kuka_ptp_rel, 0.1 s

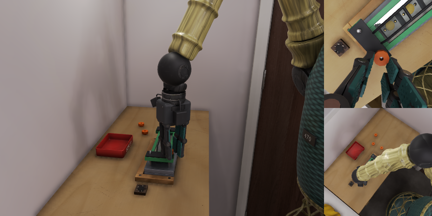R joints 155 -3 21 126 -12 -30 99, 562 -50 984, 0 0 -100, -93 -37 0, 24. Torso joints 609. Camera 631 663 1364, -5 -94 -34, -100 5 1

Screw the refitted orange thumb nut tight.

PTP_REL {A1 0.36, A2 -2.39, A3 -1.63, A4 -0.72, A5 6.01, A6 -0.43, A7 7.03}
GRIP(21.5)
